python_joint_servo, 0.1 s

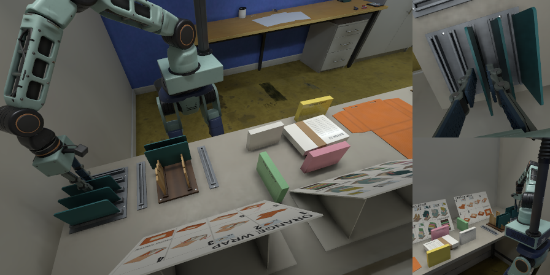R joints 64 53 19 79 -19 52 -126, 396 -468 109, 1 0 -100, 100 -8 1, 21. Torso joints 414. Base. Camera 842 -151 638, -66 17 -73, 34 94 -8
arm.servo_j([1.117, 0.922, 0.334, 1.372, -0.329, 0.899, -2.191])
arm.gripper.move(0.021)
torso.move(0.414)
base.move(0.000, 0.000, 0.000)

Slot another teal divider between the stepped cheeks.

arm.servo_j([1.117, 0.919, 0.334, 1.374, -0.329, 0.899, -2.190])
arm.gripper.move(0.000)
